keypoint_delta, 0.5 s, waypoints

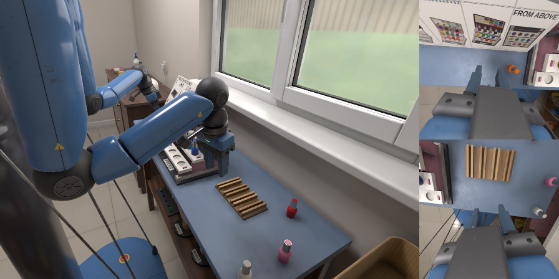R 31 352 504, 10 99 14, 71 3 -70, 42. L -244 402 1038, 32 94 13, 37 0 -93, 34. Base. Camera 535, 2 46 89, 100 -3 0

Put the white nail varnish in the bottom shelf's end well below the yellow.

R569567338488505477472502463 L500500500 B500500500
